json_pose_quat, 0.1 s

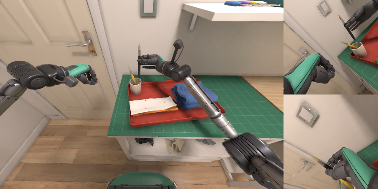R 641 4 219, 26 96 -10, 95 -27 -14, 9, tips 15 31 125, 21 55 126, 4 56 126, -12 54 121, -27 51 109. L 531 235 159, 32 -11 -94, -90 27 -34, 0, tips 15 -41 124, 21 -51 125, 4 -51 124, -13 -51 122, -28 -53 109. Base. Head 0 36. Camera 170 0 455, 68 0 -73, 0 -100 0
{"right": {"position": [0.641, 0.004, 0.219], "rotation": [0.444, -0.620, -0.406, -0.503], "gripper": 0.009, "thumb": [0.015, 0.031, 0.125], "index": [0.021, 0.055, 0.126], "middle": [0.004, 0.056, 0.126], "ring": [-0.012, 0.054, 0.121], "little": [-0.027, 0.051, 0.109]}, "left": {"position": [0.531, 0.235, 0.159], "rotation": [0.100, -0.586, 0.792, -0.142], "gripper": 0.000, "thumb": [0.015, -0.041, 0.124], "index": [0.021, -0.051, 0.125], "middle": [0.004, -0.051, 0.124], "ring": [-0.013, -0.051, 0.122], "little": [-0.028, -0.053, 0.109]}, "base": [0.000, 0.000, 0.000], "head": [0.001, 0.628]}

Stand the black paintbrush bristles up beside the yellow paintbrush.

{"right": {"position": [0.649, 0.011, 0.217], "rotation": [0.449, -0.624, -0.401, -0.498], "gripper": 0.000, "thumb": [0.017, 0.042, 0.123], "index": [0.021, 0.048, 0.124], "middle": [0.004, 0.054, 0.125], "ring": [-0.013, 0.053, 0.121], "little": [-0.028, 0.051, 0.109]}, "left": {"thumb": [0.016, -0.044, 0.123], "index": [0.020, -0.047, 0.124]}}
